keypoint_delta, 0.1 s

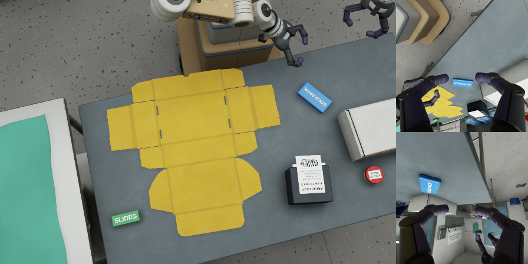R 343 1193 558, 74 64 -21, 27 0 96, 46, tips 0 -32 130, 0 31 131. L 495 1131 602, -14 97 -20, 86 2 -50, 47, tips 0 32 130, 0 -32 131. Base. Camera 1280, 0 97 24, 100 0 0

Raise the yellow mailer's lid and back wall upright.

R501500501499500496502500505t500500500i500500500 L501500501497500503504500498t500500500i500500501 B503495492
